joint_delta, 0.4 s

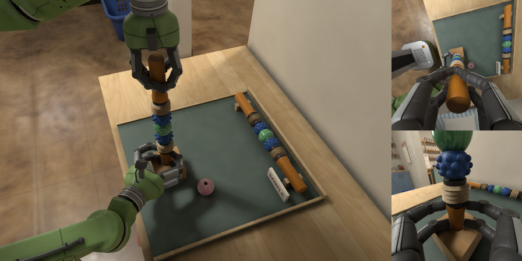R joints -5 7 5 69 101 -45 7, 644 6 88, 71 69 -15, 69 -72 -1, 27, tips 18 -23 130, 18 21 129, -18 19 129, -18 -20 129. L joints -20 52 46 17 65 -153 -109, 636 1 336, 0 0 -100, 97 -23 0, 0, tips 21 0 143, 18 -9 146, -18 2 142, -18 10 147. Torso joints 791. Base. Camera 541 -460 731, 23 61 -76, 94 -35 1

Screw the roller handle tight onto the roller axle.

R501504496495510496491485t500512493i500483491m500485494r500518489 L499492505506497502362500t497483489i500535478m500524483r500464477 T502 B500500500
